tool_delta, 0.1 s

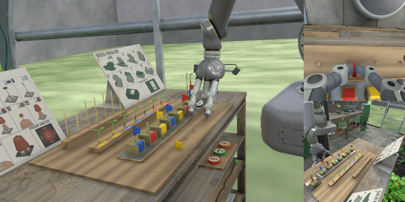R 185 319 1033, -11 99 -7, -48 -11 -87, 0, tips 0 -12 175, 30 103 173, 0 10 177, -30 101 173. Camera 381, -2 26 96, 100 8 0

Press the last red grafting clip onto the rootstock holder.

R486540478500501500500t500512495i500496502m500482491r500494503
